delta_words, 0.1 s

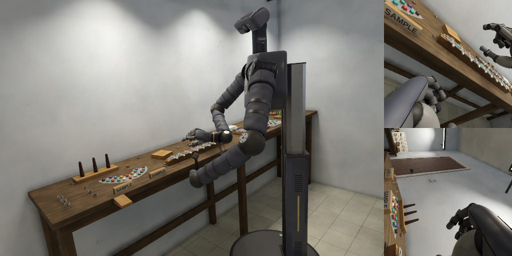R -62 385 1360, -86 37 35, -51 -67 -54, 32, tips 15 14 125, 15 79 125, 7 44 75, -10 40 66, -22 39 60. L 25 509 1215, 63 24 74, 78 -22 -59, 28, tips 16 -17 107, 17 -77 108, 6 -44 74, -10 -40 66, -21 -39 60. Base. Camera 521, -2 22 98, 100 9 0

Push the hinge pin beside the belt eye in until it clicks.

done
